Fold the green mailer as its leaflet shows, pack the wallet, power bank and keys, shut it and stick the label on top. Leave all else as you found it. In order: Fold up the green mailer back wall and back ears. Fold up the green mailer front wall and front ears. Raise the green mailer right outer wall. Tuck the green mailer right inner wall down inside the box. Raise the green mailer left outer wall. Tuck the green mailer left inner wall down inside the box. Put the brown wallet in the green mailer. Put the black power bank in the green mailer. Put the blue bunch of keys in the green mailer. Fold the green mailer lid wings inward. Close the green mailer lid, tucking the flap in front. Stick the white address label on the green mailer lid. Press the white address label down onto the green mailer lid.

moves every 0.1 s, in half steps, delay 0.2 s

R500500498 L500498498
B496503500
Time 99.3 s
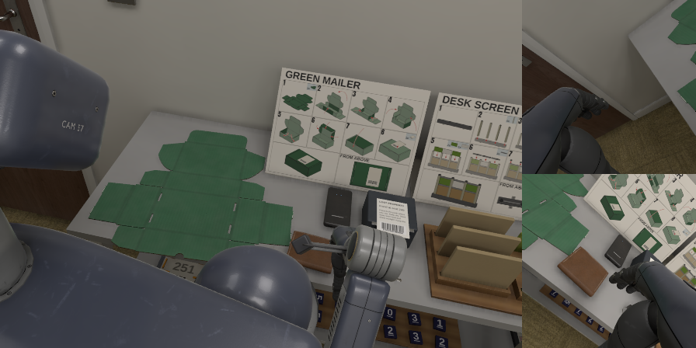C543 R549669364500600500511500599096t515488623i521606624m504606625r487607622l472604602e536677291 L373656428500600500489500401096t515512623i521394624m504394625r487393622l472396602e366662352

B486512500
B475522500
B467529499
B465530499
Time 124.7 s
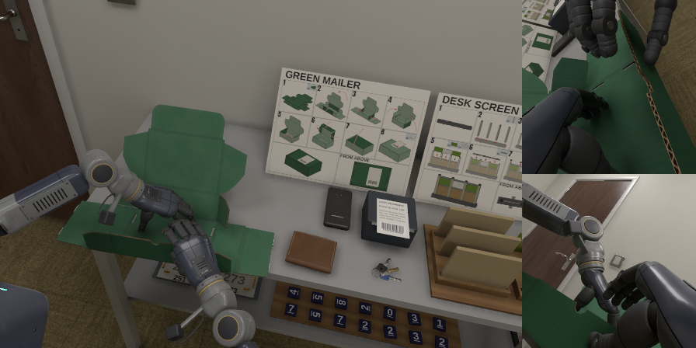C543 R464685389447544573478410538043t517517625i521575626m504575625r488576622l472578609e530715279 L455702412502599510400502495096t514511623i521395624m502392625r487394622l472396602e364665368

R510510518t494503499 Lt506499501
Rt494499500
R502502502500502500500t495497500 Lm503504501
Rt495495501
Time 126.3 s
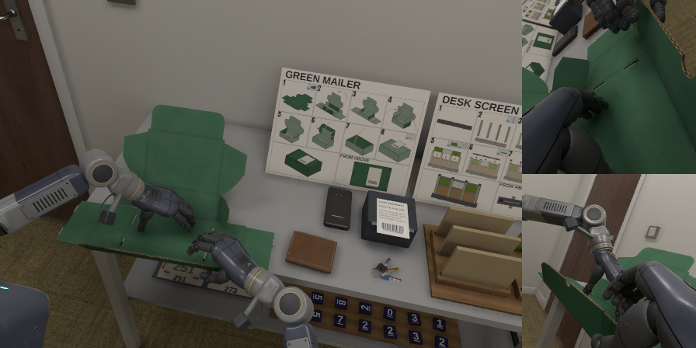C543 R481691380432566533461430559044t513516625i521575626m504575625r488576622l472578609e545702279 L455702412502599511400503494096t515513623i521395624m504393625r487394622l472396602e364665368

R522494526504500489500
R508486535508500492500e513484532 Lt504497501
R498482537511502495500e508490535 Lt504496501m503507501
R489482535510500500500e501498534
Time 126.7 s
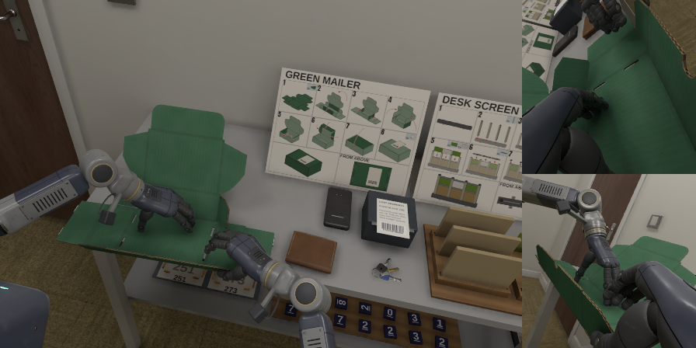C543 R489692384439572532454434560043t515518625i521575626m504575625r488576622l472578609e550696284 L455702412502599511400503494096t515513623i521395624m504393626r487394622l472396602e364665368

R481484533511498502500t499502499 Lt504495501
R474486530511498504500t499503499
R469488525510498506500t499504499 Lt505494501
R465492518508498508500 Lt504495501
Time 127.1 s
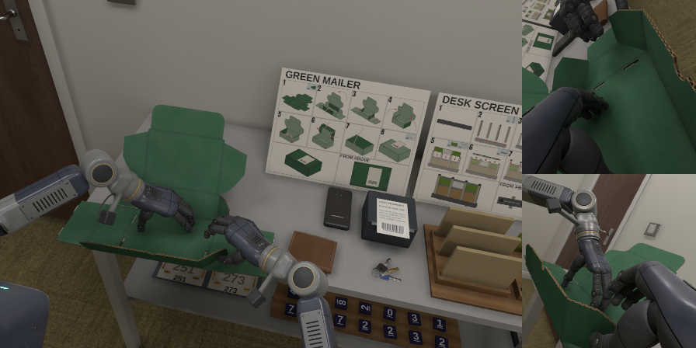C543 R487689391439570537453431555044t516516625i521575626m504575625r488576622l472578609e550696290 L455702412502599511400503494096t515513622i521395624m504394625r487394622l472396602e364665368

R462496512506498509500 Lt504497500
R458500505505496511500t500504500e483520514 Lm501505501
R458504497503494514500
R484504491503500512500 Lt505497501m500504502
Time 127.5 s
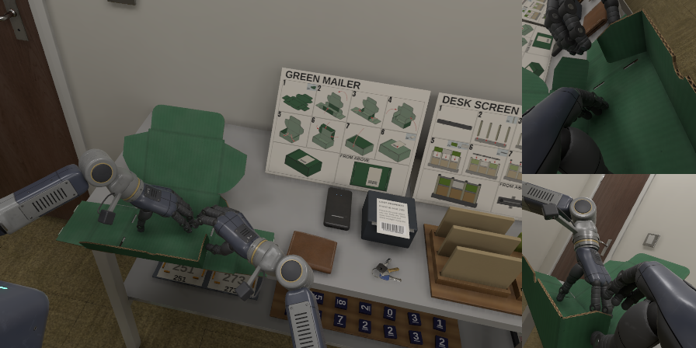C543 R479687396434564540457425549043t514518624i521575626m504575625r488576622l472578609e545701296 L455702412502599510400502494096t515511622i521395624m505395625r487394622l472396602e364665368

R530496487506512507500 Lt504496501
R562494482509518504500t501500500
R560496477507516505500e482520447 Lm500503501
R550504469505512503500t501497500i500501500m500502500r500501500l500501500e485514448 L497510495498498502500m500503501
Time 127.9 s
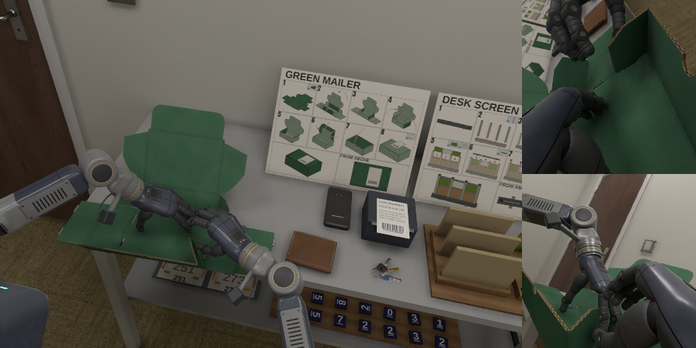C543 R478687395431558543463420548039t514521624i521575626m504575625r488576622l472578609e542705292 L455702412502599510400503495096t515512622i521395624m505396625r487394622l472396602e364665368

R551510460503510497500t500496500 L493494495500496502500
R548522457501508494500t500495500i500503500m500503500r500503500l500503500 L481482498500490502500m500503501
R542536458496506493500 L463482500498480502500t501500500m500501500
R532548466494506493500 L449490499496472501500t497503500m499497499
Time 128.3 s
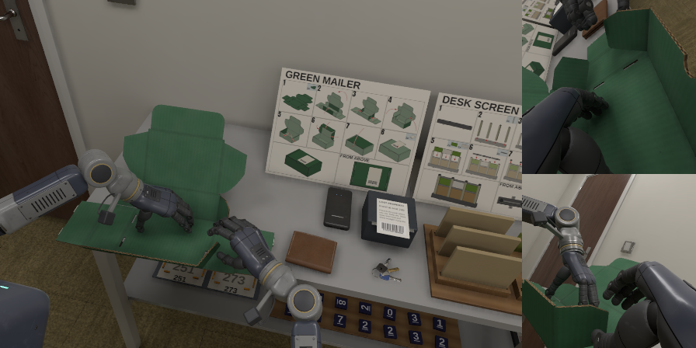C543 R491687389435555552469418548043t515519624i521576626m504576626r488577622l472579609e538709280 L454702411501599510400502493096t517509623i521395624m505396626r487394622l472396602e363665368

R520556481495506495500e473512471 L442500498496472501500m499496499e449496480
R508556498496508499500t500501500i500499500m500499500r500499500l501499500e472516484 L449502501500478500500e455496481
R497548515497512507500e465522497 L467498501502486500500
R491532526501514512500t500503500i500498500r500497500l500497500 L485506499502494500500
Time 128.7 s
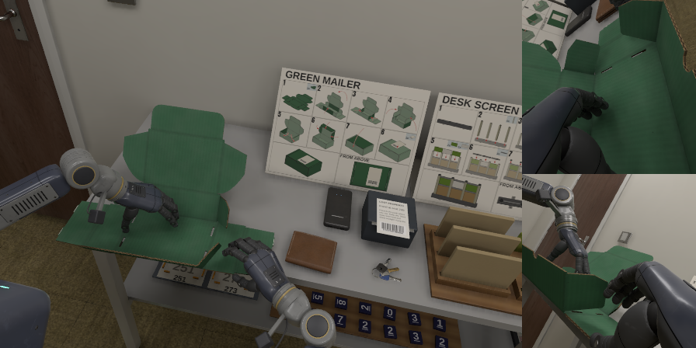C543 R498697382440559554469420552048t515516624i521578626m504578626r488579622l472581609e532713271 L445699411499600508403501475096t517511623i521395624m504395626r487394622l472396602e354663365

R492514530505514513500t501512499i500494499m500497499 L497524497t499501500
R497494525508514510500t500503500i500497500m500498500l500498500 L500532498
R505474511510512508500t501511498i500493499m500495499 L500518498
R508460500510506506500t499495500i500502500m500499500
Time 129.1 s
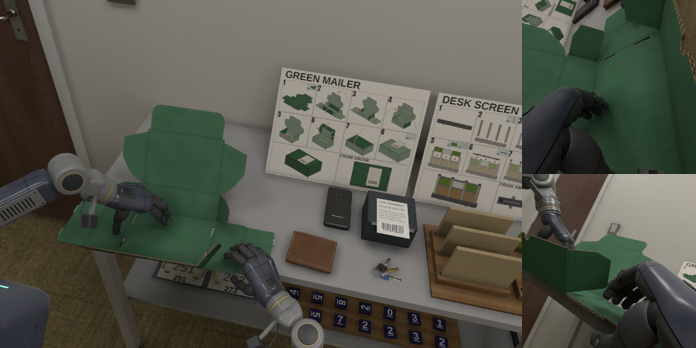C543 R498704387441554560480418554042t515519624i521576625m504577625r488577622l472578609e523718271 L440702412499600510405502469096t516512623i521395624m504394625r487394622l472396602e350664362

R506454499509502502500t499495501i500502500 L498516498497502503500t501499500m501499500
R503452497509498496500t499493501e529488504
R507452496508498488500t500497500m500501500e544478505
R509448496506498482500 Lt500498501
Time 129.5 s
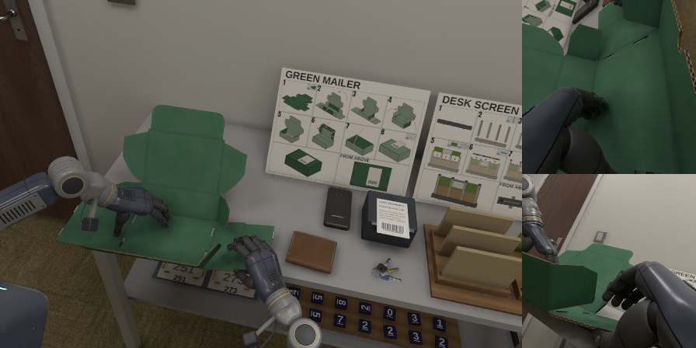C543 R499696389443547567486413548042t515518624i521574625m504574625r488576622l472578609e523719272 L441702412499599510405503469096t515513623i521395624m503395625r487394622l472396602e350665362

R505444497506496482500t501502500 Lm502498501
R498442498505494485500t501504500
R488440503503494487500t501505500e556460521
R475442506504492491500t501506500e551460526 Lt500498500m502498501
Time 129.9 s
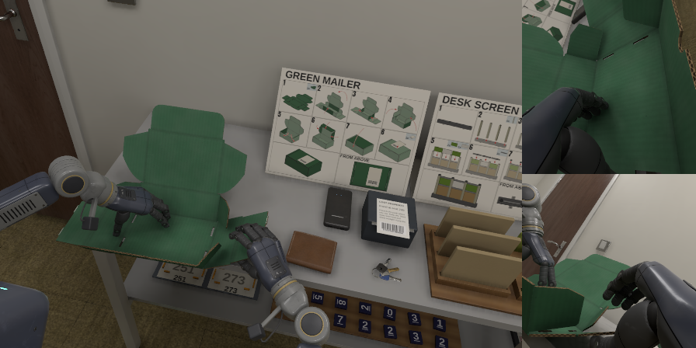C543 R501686388446550568475413544046t514514624i521575625m504575625r488576622l472578609e531714274 L441702412499599510405502469096t515513623i521395624m503395624r487394622l472396602e350665362

R457444507503488497500t501506500e541466538
R439452511502484502500t501506500e533472548
R428462516501482504500e526474556 Lt500497501
R420474517499482504500e519476561
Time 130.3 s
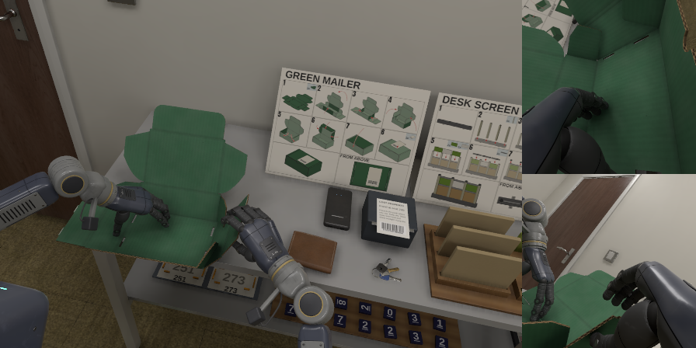C543 R495673389445552566467414539043t515517625i521575625m504575625r488576622l472578609e542706280 L441702412499599510405503469096t515513623i521395624m504394625r487394622l472396602e350665362

R416486518495482503500e512478563 Lm501498501
R422500517492482502500e505482560 Lt500496500
R436512516492484502500t501502499e501486551
R448522515490486500500 Lt500495501
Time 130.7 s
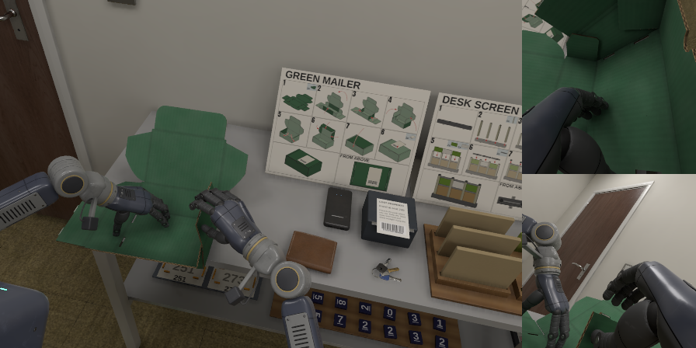C543 R478667393436552556463414536041t515519625i521575625m504575625r488576622l472578609e547700293 L441702412500599510405503469096t515513623i521395624m504394625r487394622l472396602e350665362

R454528516489488498500
R462534514487490499500t501500500
R470540513485492499500t501499500
R479536509488494501500t501498500
